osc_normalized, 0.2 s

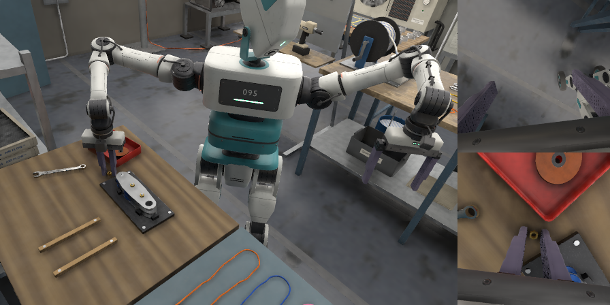R 286 -460 13, 0 0 -100, -13 99 0, 23. L 398 429 242, 0 0 -100, 0 -100 0, 128. Base. Camera 1155 -7 845, -79 -3 -61, -11 99 9

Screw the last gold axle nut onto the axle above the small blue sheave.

[0.000, 0.000, 0.000, 0.000, 0.000, 0.000, 1.00, 0.000, 0.000, 0.000, 0.000, 0.000, 0.000, -1.00, 0.000, 0.000, 0.000]
